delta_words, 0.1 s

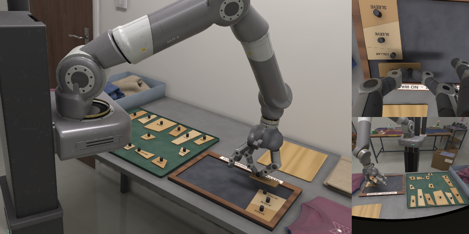R 339 637 1047, -1 100 1, -79 -2 61, 7, tips 0 -17 175, 30 94 176, 0 13 177, -30 97 176. Base. Camera 713, 3 40 92, 100 -8 0

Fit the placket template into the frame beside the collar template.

R right 27 down 6 near 14 tipaway 0 close 7t500510496i500500500m500482492r500500500
